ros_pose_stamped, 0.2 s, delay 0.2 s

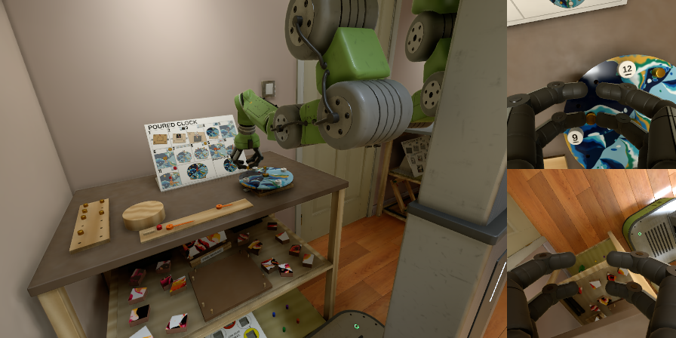R 369 -416 925, 0 0 -100, -86 51 0, 30, tips 18 -23 131, 18 23 131, -18 23 131, -18 -23 131. L 525 135 914, 25 -5 -97, -22 -98 -1, 7, tips 19 12 131, 18 -12 131, -18 -12 131, -18 12 131. Base. Camera -230 537 1211, 81 -47 -34, -51 -86 -5
right_pose: {position: {x: 0.3686, y: -0.4155, z: 0.9250}, orientation: {x: -0.496, y: 0.868, z: 0.000, w: 0.002}}
right_gripper: {position: 0.0299}
right_thumb: {thumb_x: 0.0184, thumb_y: -0.0228, thumb_z: 0.1307}
right_index: {index_x: 0.0184, index_y: 0.0230, index_z: 0.1305}
right_middle: {middle_x: -0.0184, middle_y: 0.0229, middle_z: 0.1305}
right_ring: {ring_x: -0.0184, ring_y: -0.0228, ring_z: 0.1307}
left_pose: {position: {x: 0.5247, y: 0.1350, z: 0.9141}, orientation: {x: 0.986, y: -0.110, z: 0.125, w: 0.009}}
left_gripper: {position: 0.0075}
left_thumb: {thumb_x: 0.0186, thumb_y: 0.0116, thumb_z: 0.1307}
left_index: {index_x: 0.0184, index_y: -0.0119, index_z: 0.1309}
left_middle: {middle_x: -0.0184, middle_y: -0.0124, middle_z: 0.1309}
left_ring: {ring_x: -0.0184, ring_y: 0.0123, ring_z: 0.1307}
base: {forward: 0.0000, left: 0.0000, turn_left: 0.000}

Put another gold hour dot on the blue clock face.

right_index: {index_x: 0.0184, index_y: 0.0231, index_z: 0.1302}
right_middle: {middle_x: -0.0184, middle_y: 0.0230, middle_z: 0.1303}
right_ring: {ring_x: -0.0184, ring_y: -0.0223, ring_z: 0.1309}
left_pose: {position: {x: 0.5191, y: 0.0367, z: 0.9158}, orientation: {x: 0.963, y: -0.179, z: 0.196, w: 0.036}}
left_gripper: {position: 0.0081}
left_thumb: {thumb_x: 0.0186, thumb_y: 0.0118, thumb_z: 0.1309}
left_index: {index_x: 0.0184, index_y: -0.0119, index_z: 0.1304}
left_middle: {middle_x: -0.0184, middle_y: -0.0074, middle_z: 0.1279}
left_ring: {ring_x: -0.0184, ring_y: 0.0077, ring_z: 0.1287}
